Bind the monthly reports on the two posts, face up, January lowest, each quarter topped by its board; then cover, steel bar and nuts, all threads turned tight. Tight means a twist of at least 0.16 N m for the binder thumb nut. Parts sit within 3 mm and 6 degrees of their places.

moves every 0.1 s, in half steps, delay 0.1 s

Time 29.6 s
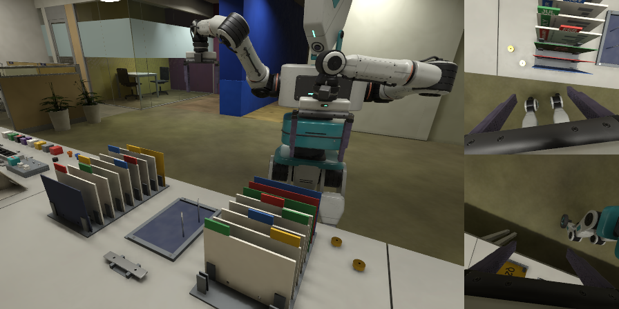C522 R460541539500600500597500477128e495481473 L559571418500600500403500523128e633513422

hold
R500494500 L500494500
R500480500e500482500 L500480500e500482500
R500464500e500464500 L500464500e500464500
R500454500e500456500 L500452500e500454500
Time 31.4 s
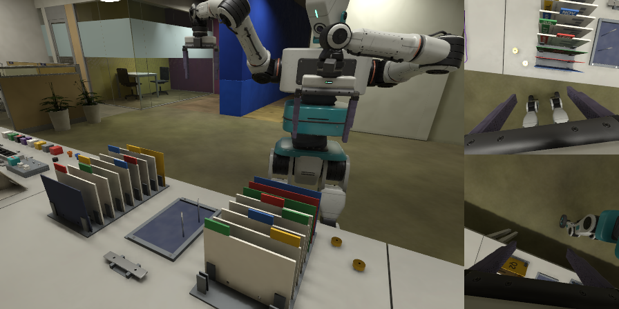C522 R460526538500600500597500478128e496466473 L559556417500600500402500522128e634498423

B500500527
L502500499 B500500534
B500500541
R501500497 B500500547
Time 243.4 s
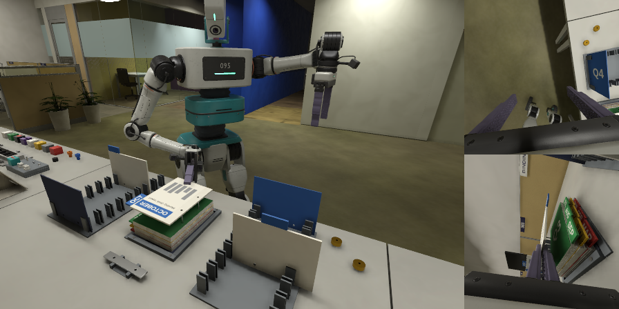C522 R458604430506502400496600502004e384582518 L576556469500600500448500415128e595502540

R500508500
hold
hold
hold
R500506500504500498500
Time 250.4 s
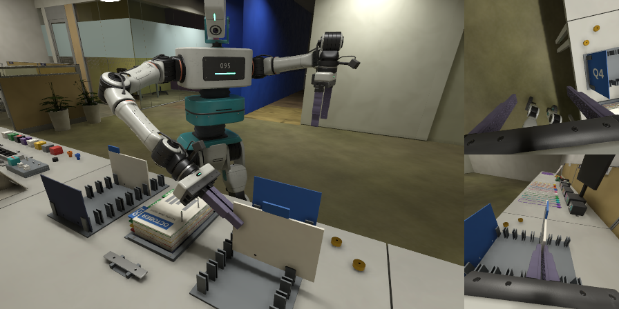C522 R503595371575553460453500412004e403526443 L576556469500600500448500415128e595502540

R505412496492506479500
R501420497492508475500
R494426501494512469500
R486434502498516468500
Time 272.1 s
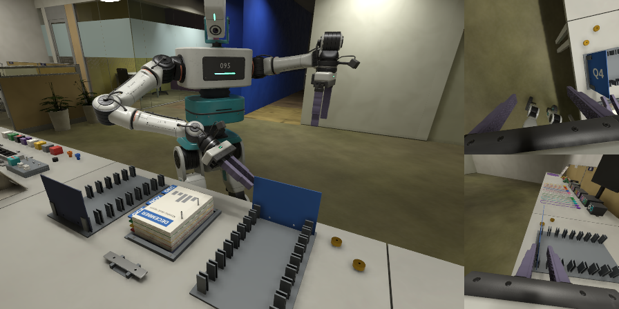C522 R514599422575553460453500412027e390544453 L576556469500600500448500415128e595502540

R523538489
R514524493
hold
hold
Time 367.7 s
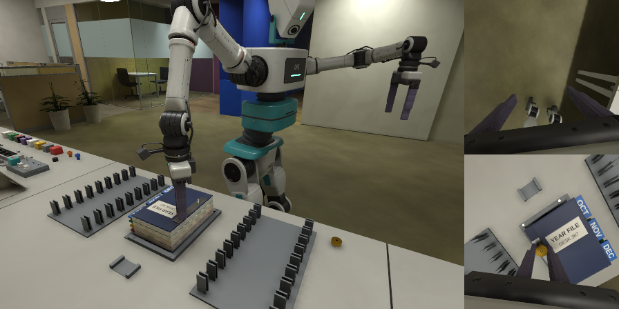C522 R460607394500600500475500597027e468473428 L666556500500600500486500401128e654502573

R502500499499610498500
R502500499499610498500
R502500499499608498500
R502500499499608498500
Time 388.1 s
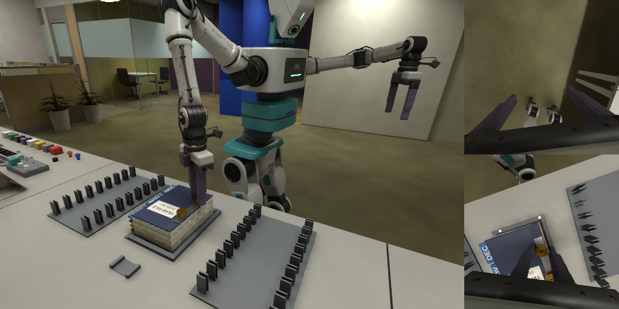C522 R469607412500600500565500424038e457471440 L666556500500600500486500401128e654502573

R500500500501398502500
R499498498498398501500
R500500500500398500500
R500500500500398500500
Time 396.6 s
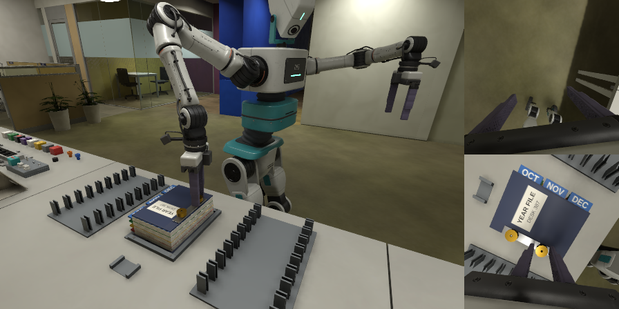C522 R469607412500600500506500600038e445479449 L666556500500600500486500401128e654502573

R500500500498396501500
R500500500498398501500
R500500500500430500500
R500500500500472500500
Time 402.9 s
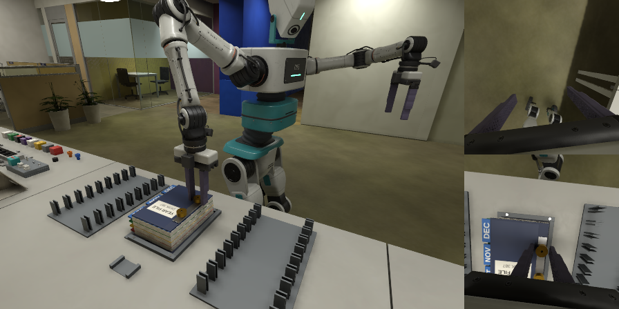C522 R469608412501600500591500458038e452474443 L666556500500600500486500401128e654502573

R500500500501394502500
R500500500500394500500
R499500498500392500500
R500500500500392500500
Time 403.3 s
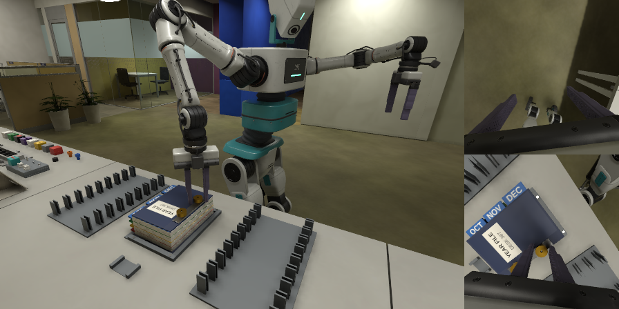C522 R469608412500600500593500536038e449476446 L666556500500600500486500401128e654502573

R500500500500394500500
R500500500498394501500
R500500500498392501500
R500500500501392502500
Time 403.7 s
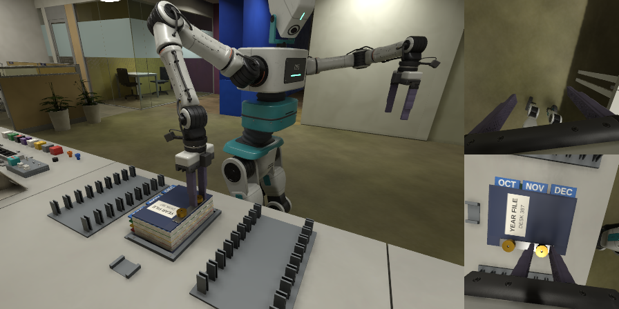C522 R469608412500600500538500592038e446478448 L666556500500600500486500401128e654502573

R499500498501394502500
R500500500500394500500
R500500500500392500500
R500498500500408500500
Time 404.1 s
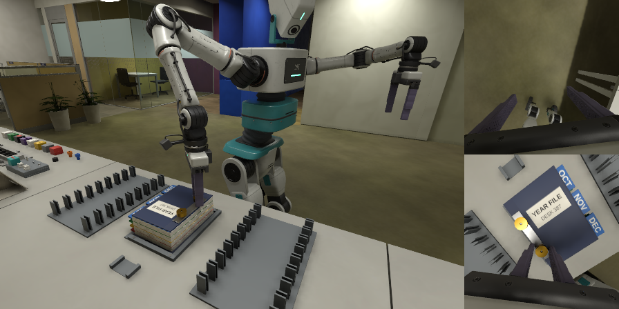C522 R469608412500600500460500591038e444480449 L666556500500600500486500401128e654502573

R500500500500450500500
hold
hold
R500500500500502500491
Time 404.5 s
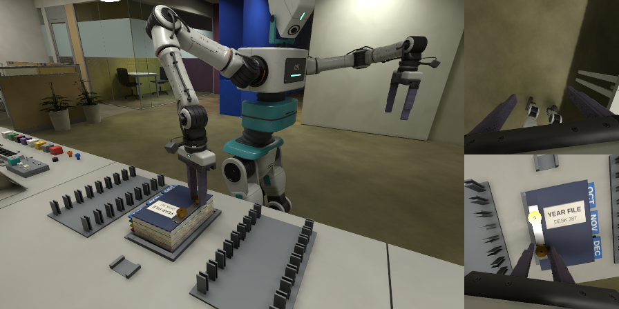C522 R469608412500600500433500574038e444481450 L666556500500600500486500401128e654502573

hold
hold
hold
R500500500500500500491
hold
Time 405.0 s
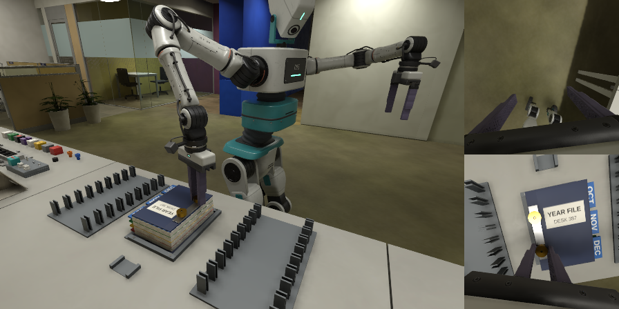C522 R469608412500600500433500574029e444481450 L666556500500600500486500401128e654502573

R500500500500516500500
R500500500500558500500
R500500500500592500500e502498499
R500500500500606500500
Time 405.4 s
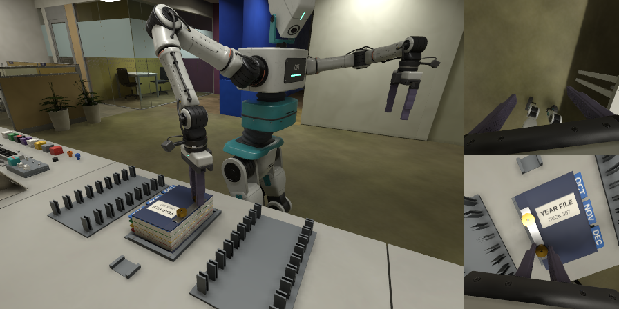C522 R469608412500600500457500590029e444480450 L666556500500600500486500401128e654502573

R500500500500608500500
R500500500500608500500
R500500500500608500500
R500500500500608500500
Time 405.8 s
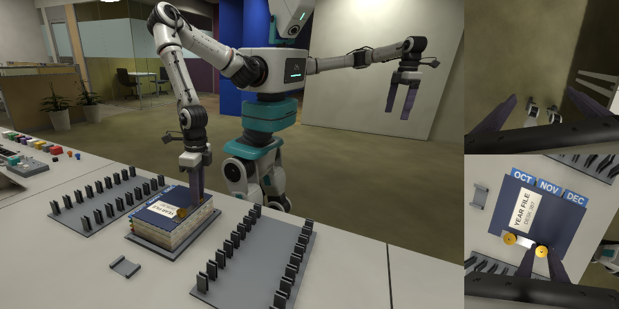C522 R469608412500600500526500597029e445479448 L666556500500600500486500401128e654502573

R500500500500608500500
R500500500499608498500
R500500500499608498500
R500500500500608500500
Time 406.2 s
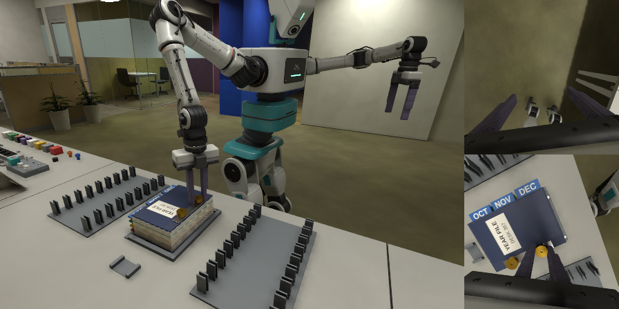C522 R469608412500600500592500539029e448476446 L666556500500600500486500401128e654502573

R500500500502606499500
R500500500502606499500
R499500498500608500500e514492487
R499500498500608500500
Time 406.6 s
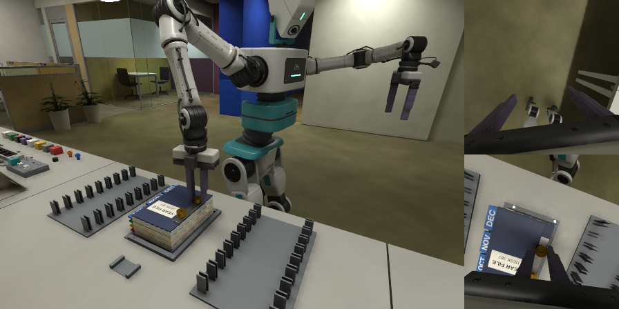C522 R469608412500600500592500460029e452474443 L666556500500600500486500401128e654502573

R499500498500608500500
R499500498500608500500
R500500500500608500500
R500502500500608500500
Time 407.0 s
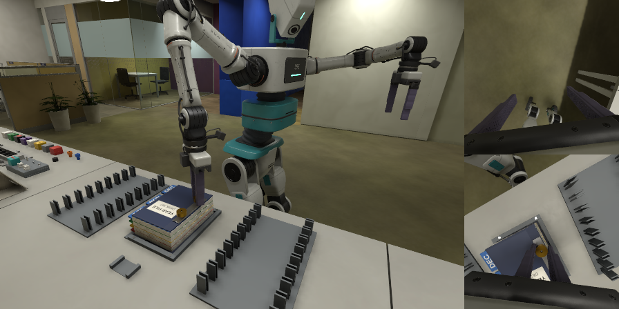C522 R469608412500600500543500410029e456472440 L666556500500600500486500401128e655502573

R500502500500606500500
R500502500500606500500
R498502501500608500500
R498502501500608500500
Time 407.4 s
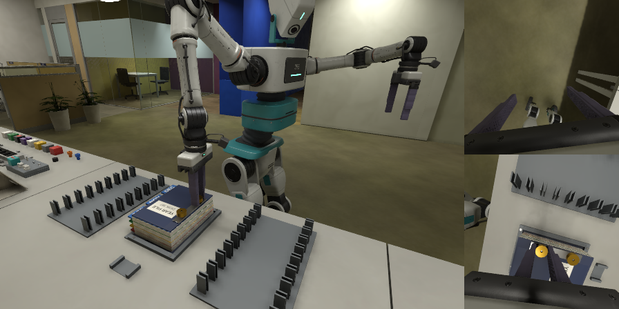C522 R469608412500600500456500410029e463469435 L666556500500600500486500401128e655502573

R498502501500608500500
R500502500500606500500
R500502500502590499500
R500502500502548499500
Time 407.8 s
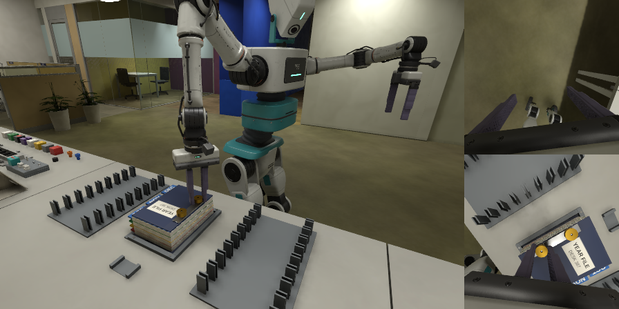C522 R469608412500600500405500469029e470468432 L666556500500600500486500401128e655502573

R500502500500514500500
hold
hold
R500502500500498500510
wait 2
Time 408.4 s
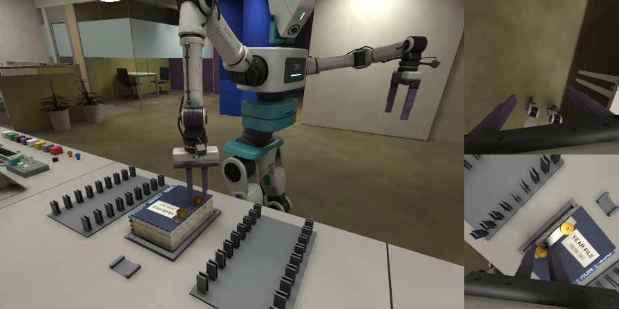C522 R469608412500600500401500483029e471467431 L666556500500600500486500401128e655502573

hold
hold
hold
R500500500500482500500
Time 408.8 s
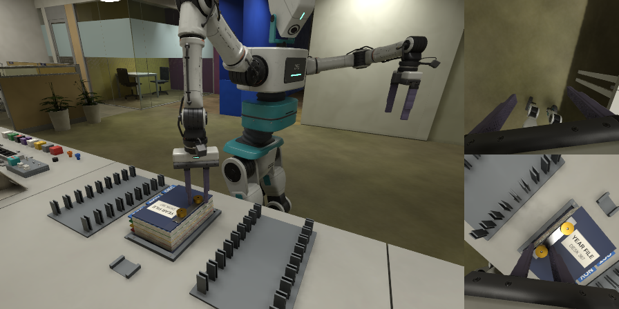C522 R469608412500600500402500483039e471468431 L666556500500600500486500401128e654502573

R500500500500442500500
R500500500500408500500
R501500502500394500500
R501500502500392500500
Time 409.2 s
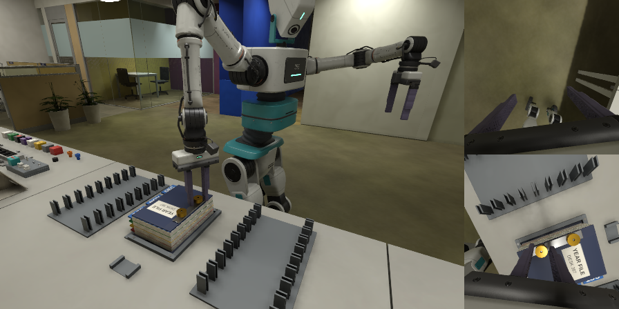C522 R469608412500600500422500438039e468468432 L666556500500600500486500401128e655502573

R500500500500394500500
R500500500500394500500
R498500501500394500500
R500500500500394500500e474510519
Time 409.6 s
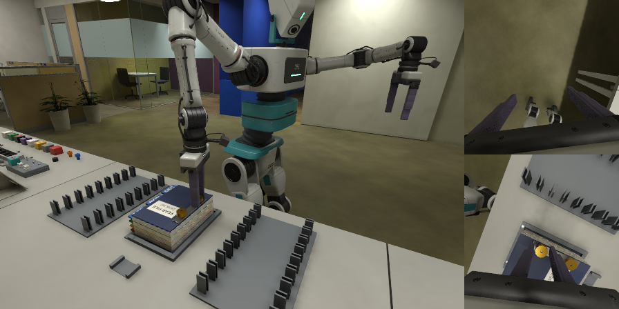C522 R469608412500600500491500400039e461470437 L666556500500600500486500401128e655502573

R500500500500394500500
R500500500501394502500
R500498500498394501500
R500500500500392500500
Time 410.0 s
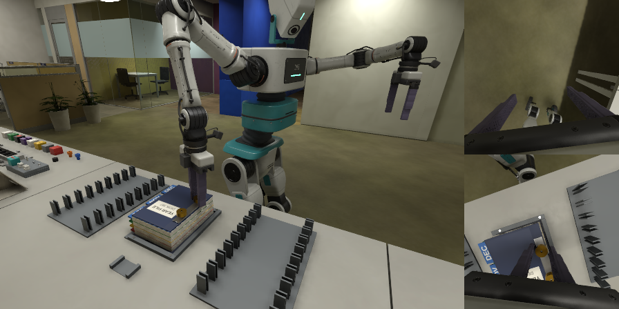C522 R469608412500600500566500425039e455472441 L666556500500600500486500401128e654502573

R500500500500392500500
R499500498500394500500
R500500500500394500500
R498500501498392501500
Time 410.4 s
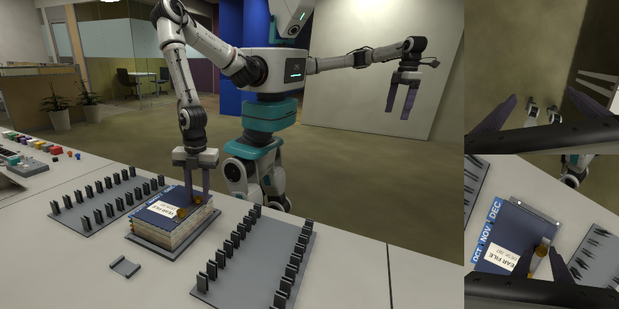C522 R469608412500600500600500495039e450475445 L666556500500600500486500401128e654502573

R500500500498392501500
R500500500501394502500
R500500500501394502500
R500500500500392500500
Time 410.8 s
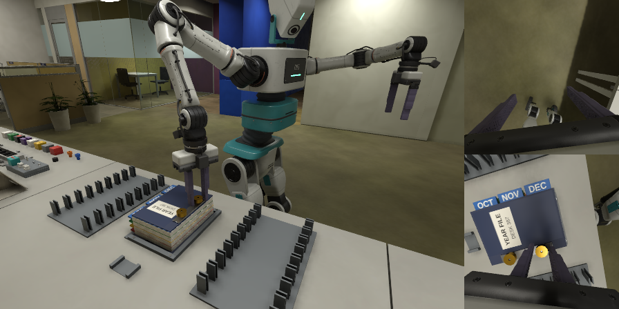C522 R469608412500600500572500569039e447478447 L666556500500600500486500401128e654502573

R500500500500392500500
R500500500500394500500
R500500500500394500500
R500500500498392501500
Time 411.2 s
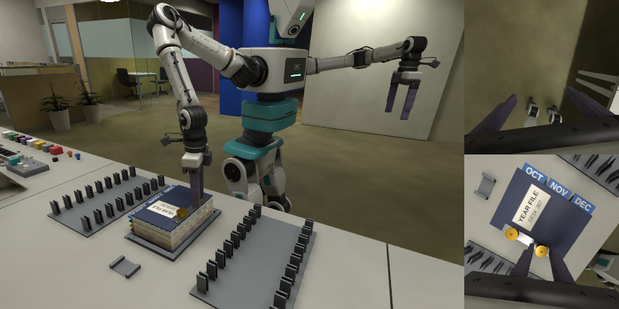C522 R469608412500600500500500600039e445480449 L666556500500600500486500401128e654502573

R500500500498392501500
R500500500500410500500
R499500498500452500500
R499500498500486500500
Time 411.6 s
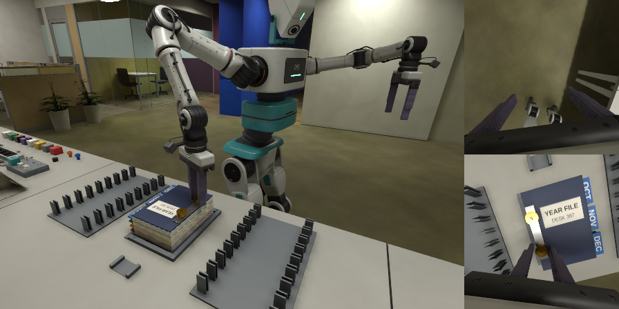C522 R469608412500600500435500576039e444481450 L666556500500600500486500401128e654502573

hold
R500500500500500500491
hold
hold
hold
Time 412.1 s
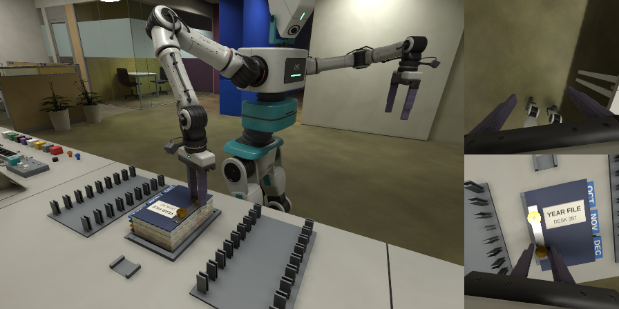C522 R469608412500600500434500575030e444481450 L666556500500600500486500401128e654502573

R500500500500500500491
hold
R500500500500518500500
R500500500500560500500e500500500
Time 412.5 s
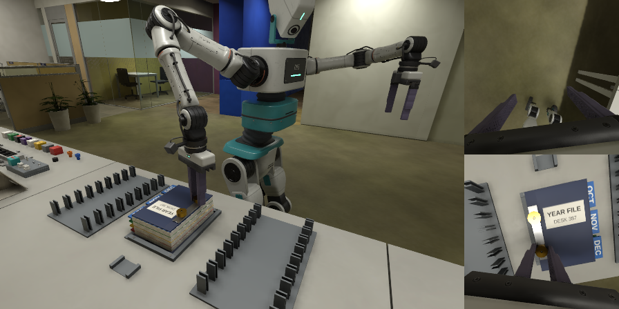C522 R469608412500600500435500576029e444481450 L666556500500600500486500401128e654502573

R500500500500596500500
R500500500500608500500
R500500500500610500500
R500500500500610500500
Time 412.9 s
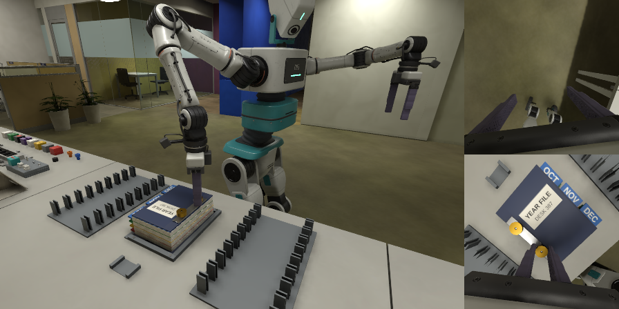C522 R469608412500600500498500600029e444480449 L666556500500600500486500401128e654502573

R502500499500610500500
R502500499499610498500
R502500499499610498500
R500500500500612500500e507494492
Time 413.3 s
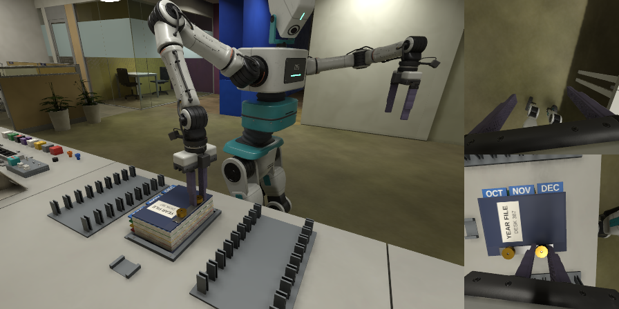C522 R469608412500600500565500576029e447478447 L666556500500600500486500401128e654502573

R500500500500612500500
R499500498499610498500
R499500498500610500500
R499500498500610500500
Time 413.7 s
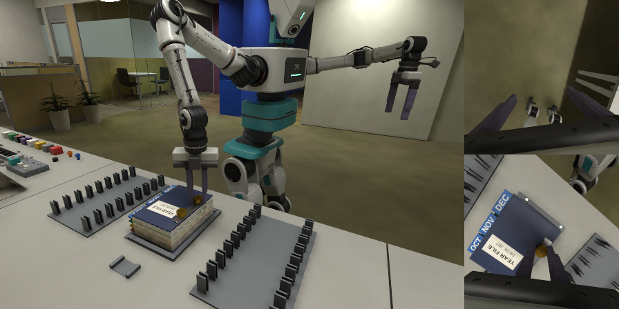C522 R469608412500600500600500492029e449476445 L666556500500600500486500401128e655502573

R499500498499610498500
R499500498499610498500
R499500498500610500500
R499500498500612500500
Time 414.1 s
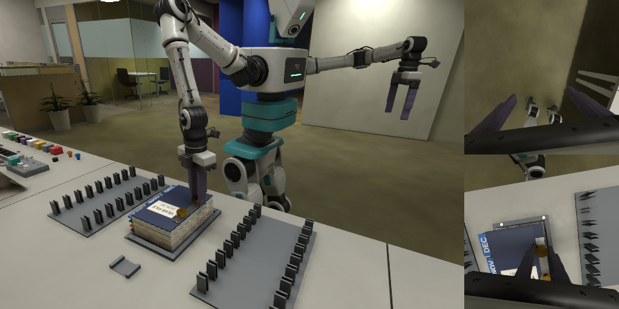C522 R469608412500600500562500421029e453473442 L666556500500600500486500401128e655502573

R499500498499612498500
R500500500499610498500
R500500500500610500500
R500500500500612500500
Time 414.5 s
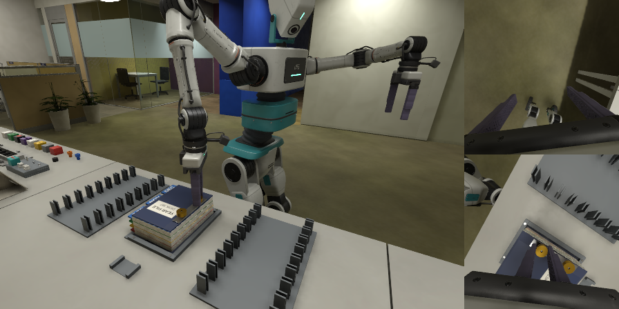C522 R469608412500600500484500401029e459471438 L666556500500600500486500401128e654502573

R500500500500596500500
R500500500500462500500
hold
hold
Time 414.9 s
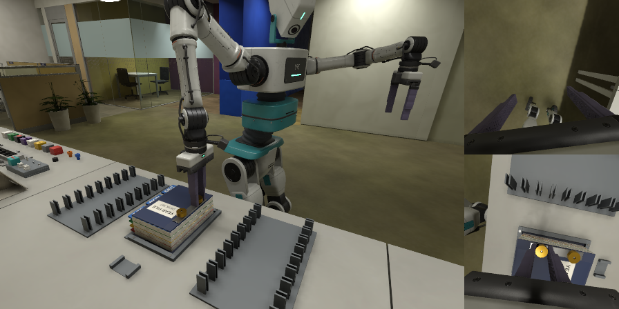C522 R469608412500600500468500405028e462470436 L666556500500600500486500401128e655502573

hold
hold
R500500500500522500500
R500500500500542500500
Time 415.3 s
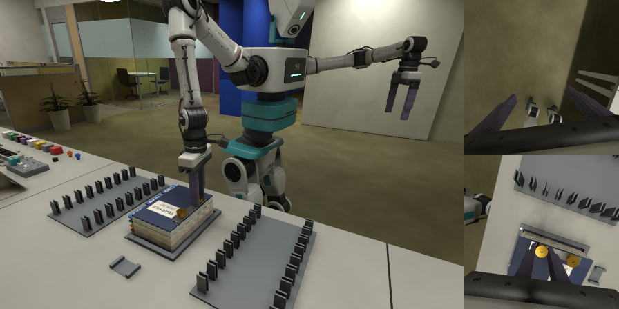C522 R469608412500600500468500405028e461470436 L666556500500600500486500401128e655502573

R500500500500532500500
R500500500500510500492
hold
hold
hold
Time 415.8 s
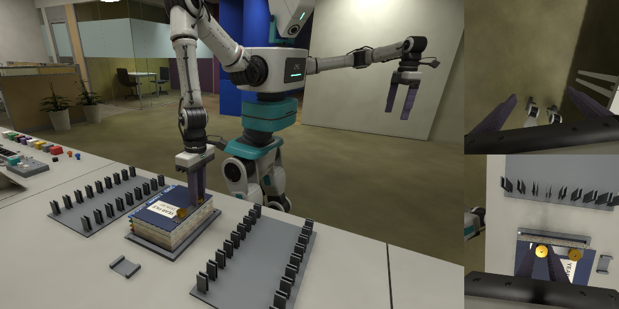C522 R469608412500600500451500413027e463469435 L666556500500600500486500401128e655502573

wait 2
R500500500500524500500
R500500500500544500500
R500500500500532500500
R500500500500512500500
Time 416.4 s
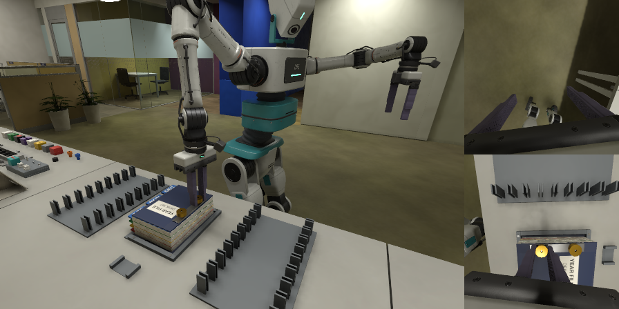C522 R469608412500600500436500423027e464469434 L666556500500600500486500401128e655502573

hold
hold
R500500500500526500500
R500500500500544500500
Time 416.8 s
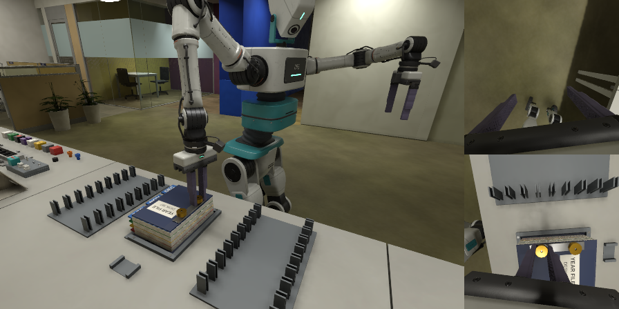C522 R469608412500600500433500426027e465469434 L666556500500600500486500401128e655502573

R500500500500534500500e517496490
hold
hold
hold
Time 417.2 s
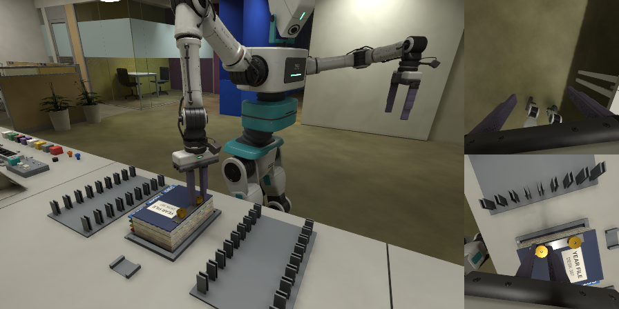C522 R469608412500600500421500439027e467468433 L666556500500600500486500401128e655502573

R500500500500528500500
R500500500500546500500
R500500500500536500500
hold
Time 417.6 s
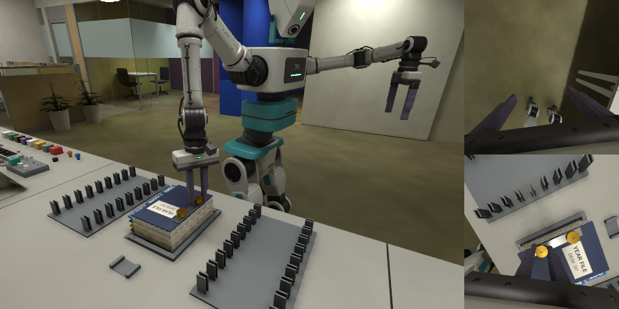C522 R469608412500600500411500455029e468468432 L666556500500600500486500401128e655502573

hold
R500500500500502500511
hold
hold
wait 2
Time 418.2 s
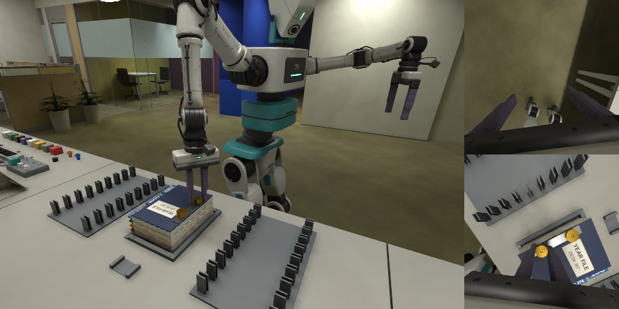C522 R469608412500600500409500458037e469468432 L666556500500600500486500401128e655502573

hold
R500498500500498500500
R500492500500484500500
R500482500500470500500
R500468500500464500500
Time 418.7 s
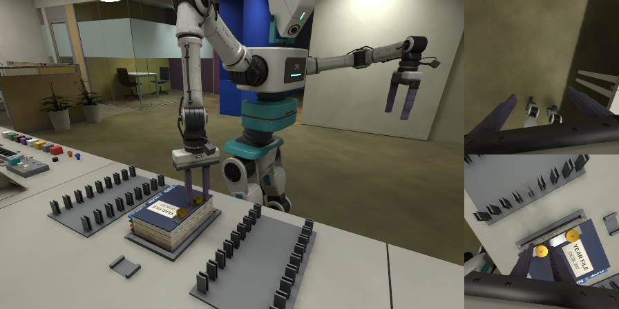C522 R469607412500600500411500454040e468468432 L666556500500600500486500401128e655502573

R496458497500462500540
R485462483500462500540
R472470465503462501540
R461474450504464500540
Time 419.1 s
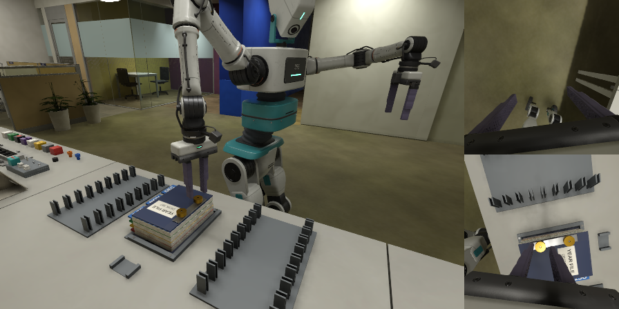C522 R468600411500600500428500431040e464463441 L666556500500600500486500401128e654502573

R455472446502466499540
R452464450500468500540
R450460455498472501540
R455460462497478499540
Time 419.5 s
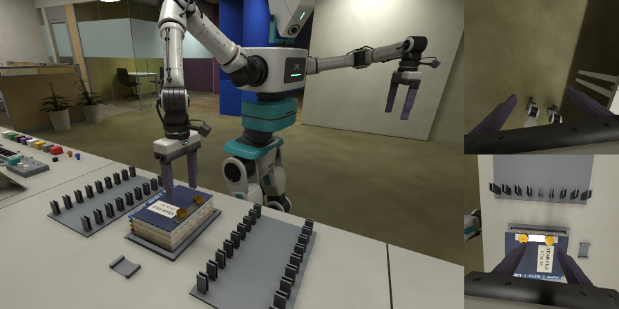C522 R459593400500600502448501414080e455468446 L666556500500600500486500401128e654502573

R463464473497484499540
R478478486498492501531
R493492494
hold
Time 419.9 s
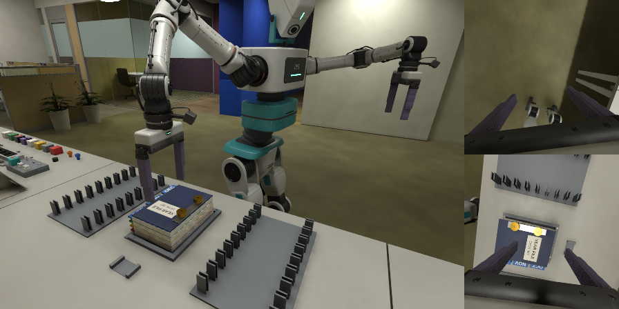C522 R451586394500600500460500409120e451469450 L666556500500600500486500401128e655502573

hold
hold
hold
hold
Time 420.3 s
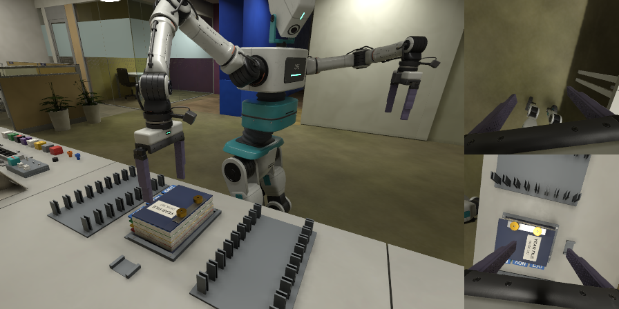C522 R451586393500600500459500409128e451469450 L666556500500600500486500401128e655502573

hold
hold
hold
hold
